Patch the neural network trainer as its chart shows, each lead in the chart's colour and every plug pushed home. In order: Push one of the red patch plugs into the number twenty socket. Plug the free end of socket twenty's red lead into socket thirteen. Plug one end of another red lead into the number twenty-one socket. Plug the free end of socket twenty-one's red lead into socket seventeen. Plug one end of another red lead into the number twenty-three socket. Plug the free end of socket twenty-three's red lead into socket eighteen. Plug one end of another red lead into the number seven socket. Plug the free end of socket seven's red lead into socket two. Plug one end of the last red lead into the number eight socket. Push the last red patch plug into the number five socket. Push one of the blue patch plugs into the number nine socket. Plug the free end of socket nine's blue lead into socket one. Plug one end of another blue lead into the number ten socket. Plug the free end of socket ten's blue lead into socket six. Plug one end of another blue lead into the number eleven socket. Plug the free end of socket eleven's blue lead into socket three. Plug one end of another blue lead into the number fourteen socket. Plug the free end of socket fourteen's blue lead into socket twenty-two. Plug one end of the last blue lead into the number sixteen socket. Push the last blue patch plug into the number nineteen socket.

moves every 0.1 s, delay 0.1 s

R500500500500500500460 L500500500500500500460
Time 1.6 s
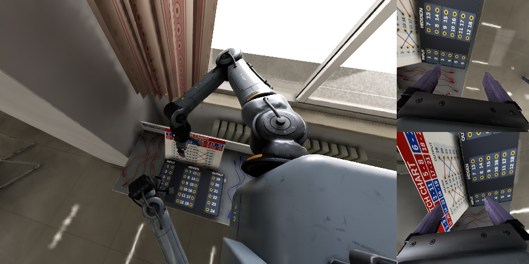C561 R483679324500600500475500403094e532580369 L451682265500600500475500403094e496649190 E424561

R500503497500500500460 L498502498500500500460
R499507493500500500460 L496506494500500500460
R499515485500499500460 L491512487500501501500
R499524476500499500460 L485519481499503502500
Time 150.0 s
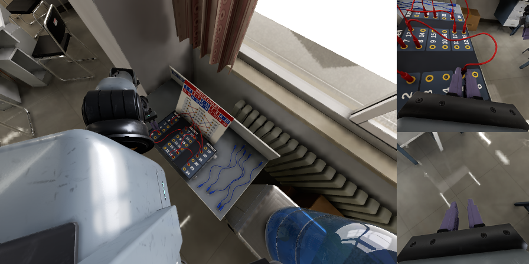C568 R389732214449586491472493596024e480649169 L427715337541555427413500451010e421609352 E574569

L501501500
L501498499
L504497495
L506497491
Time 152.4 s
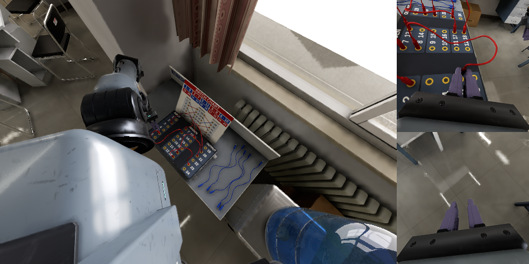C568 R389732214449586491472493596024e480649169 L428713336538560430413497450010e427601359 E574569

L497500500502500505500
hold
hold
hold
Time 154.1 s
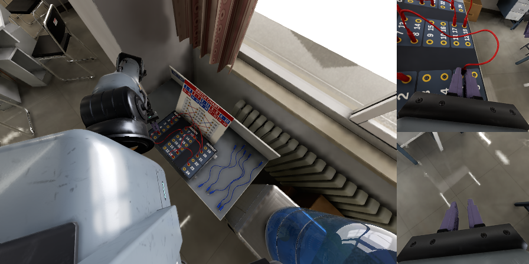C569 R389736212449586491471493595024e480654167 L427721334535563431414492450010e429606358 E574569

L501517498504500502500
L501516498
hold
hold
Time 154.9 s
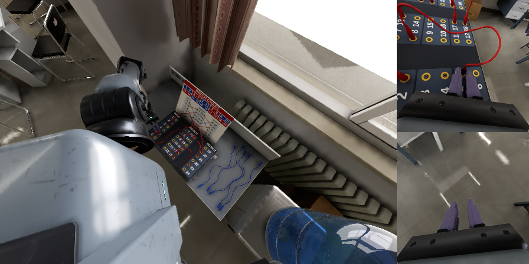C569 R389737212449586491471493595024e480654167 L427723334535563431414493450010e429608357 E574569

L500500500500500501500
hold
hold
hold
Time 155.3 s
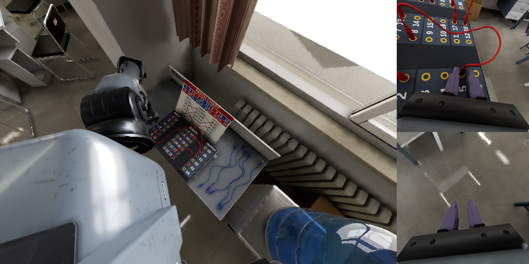C569 R389736212449586491471493595024e480654167 L427723334535563431414493450023e429608357 E574569

hold
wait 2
L498497504
L496491508
L493482514
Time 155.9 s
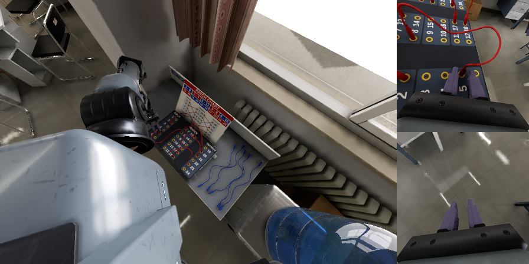C569 R390736212449586491471493595024e480654167 L427722335534564431414492450023e429607357 E574569

L491473518
L490462520
L492453518
L494449515
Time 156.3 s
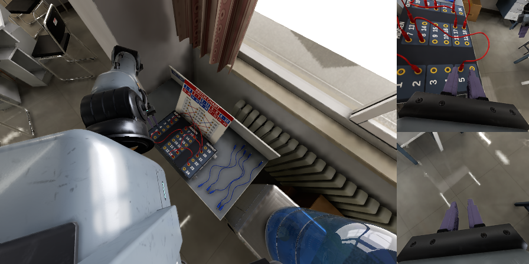C569 R389736212449586491471493595024e480654167 L423710342534564431414492450023e428597362 E574569

L495448510
L495448509
L495450511
L494456513
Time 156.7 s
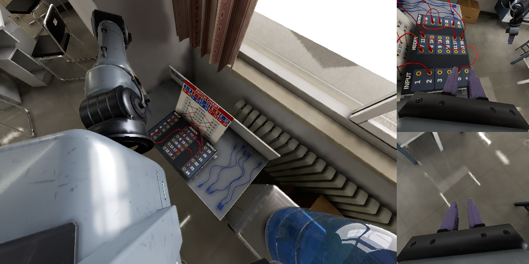C569 R389736212449586491471493595024e480654167 L421688347535564431414493450023e426571366 E574569

L493465513
L494477510
L496486507
L499494504
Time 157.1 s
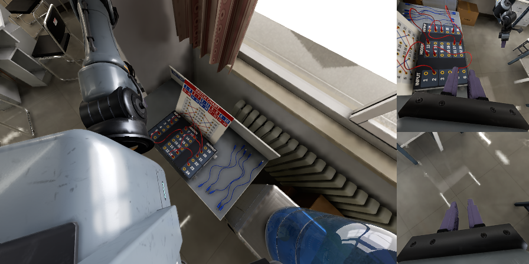C569 R389736212449586491471493595024e480654167 L418672353534564431414492450023e424557365 E574569

hold
hold
hold
B500497501
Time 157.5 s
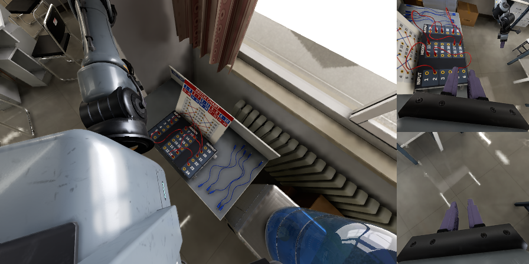C569 R389736212449586491471493595024e480654167 L417670354534564431414492450023e424556364 E574569

B499488503
B497475507
B496461511
B496451514
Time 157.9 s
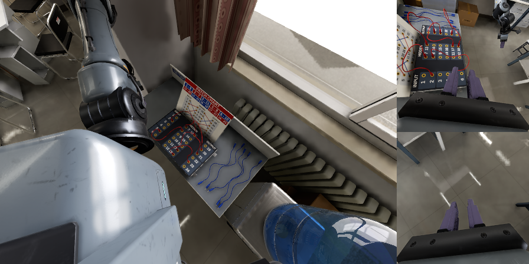C568 R391735213449586491470493595024e483652168 L418668355535564431414493449023e425555365 E574569

B495444516
B495441517
B495440517
B495442516
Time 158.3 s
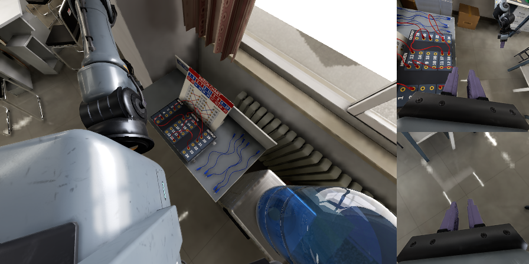C569 R393735209449586490470493595024e483653168 L420669351535564431414492449023e427555366 E574569

B495447515
B496456513
B497467510
B498479506
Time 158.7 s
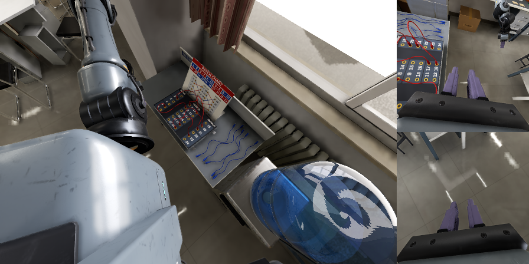C569 R392734208449586490470493595024e483651167 L417668351536563431415492449023e424554364 E574569

hold
hold
hold
hold
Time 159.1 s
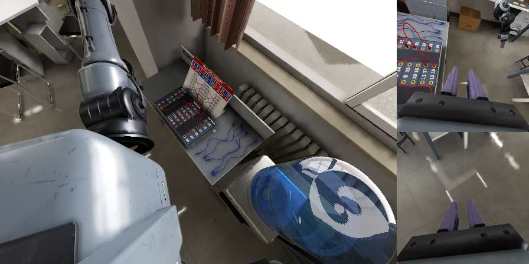C569 R392730213449586492472493596024e482648166 L422664354533564431413492451023e428550364 E574569

hold
hold
hold
hold
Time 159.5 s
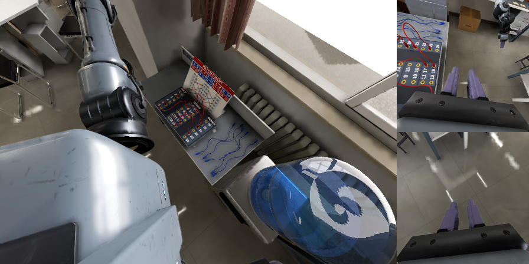C569 R392730212449586492472493596024e482648166 L422664354533564430413492451023e428550364 E574569

L504500497
L510501493501500499500
L520503486503498498500
L530506479506495496500
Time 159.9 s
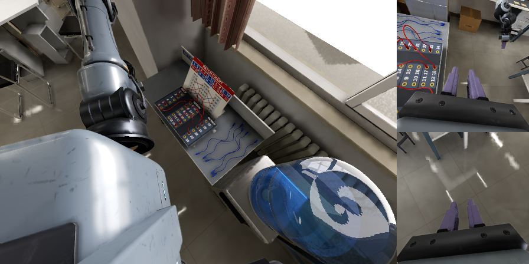C569 R392730212449586492472493596024e482648166 L425665351534564431413494451023e429549364 E574569

L536511474511489493500
L538515472515483491500
L536516474514476494500
L533516477512472497500
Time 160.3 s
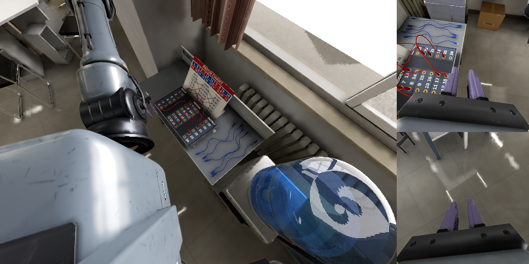C569 R392730212449586491472493596024e482648166 L440670339553570452425513435023e429546363 E574569

L531517479510470502500
L530519479507470507500
L529520480504471510500
L528520481502472513500
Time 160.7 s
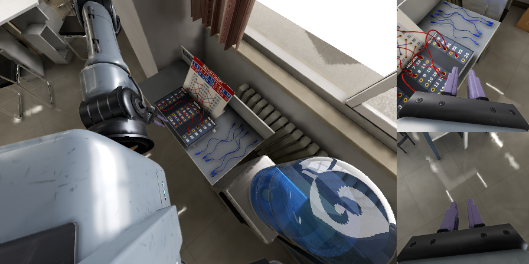C569 R392730212449586491472493596024e482648166 L454678330563577489460520411023e428556365 E574569

L526521481500474516500
L526521482498477518500
L523519483497481518500
L521517485497484517500
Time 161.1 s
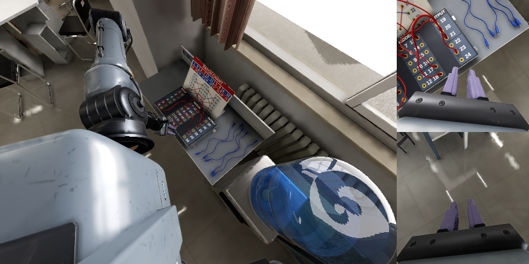C569 R392730212449586491472493596024e482648166 L466687321542590508492513401023e431567366 E574569

L517514488497487515500
L513510491497491512500
L510508493497493510500
L508508494497493510500
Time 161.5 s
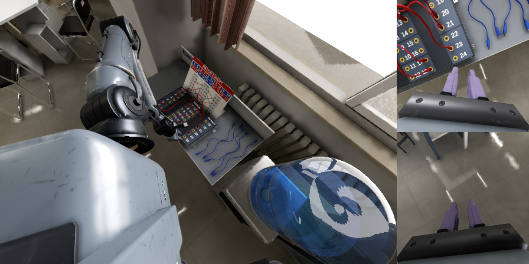C569 R392730212449586492472493596024e482648166 L473693316521597510507508401023e435573366 E574569

L508508494497494510500
L508509494497494510500
L509511492496493512500
L513513490495493515500
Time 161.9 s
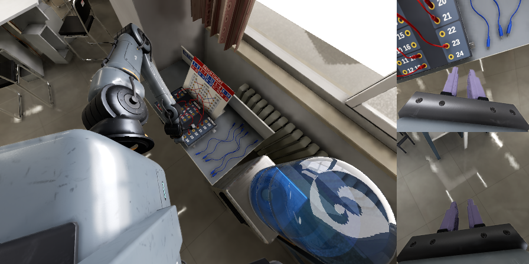C569 R392730212449586492472493596024e482648166 L478696313507600507516506401023e443580367 E574569

L518518487493491519500
L522523484491489523500
L526527480491490524500
L529529478491492522500
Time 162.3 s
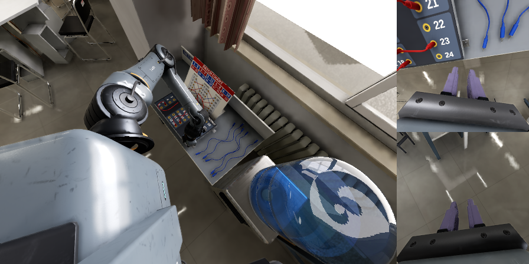C569 R392730212449586492472493596024e482648166 L485704308482598497527502404023e463596363 E574569

L527528479493495516500e549529471
L523525482495497510500
L515519488
L509512493
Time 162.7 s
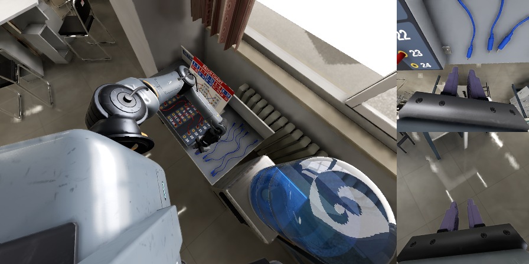C569 R392730212449586492472493596024e482648166 L498717298458589484535500406023e484609350 E574569

L504506497
L501502499500500500500
hold
hold
L501504501500500501500
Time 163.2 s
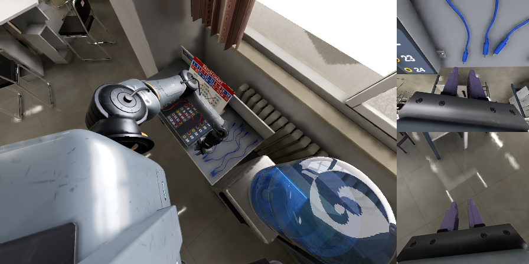C569 R392730212449586491472493596024e482648166 L500719297458589484536500407023e487612347 E574569

L502509501499499503500
L502513500498499504500
L502516501498499505500
L502517501498498505500
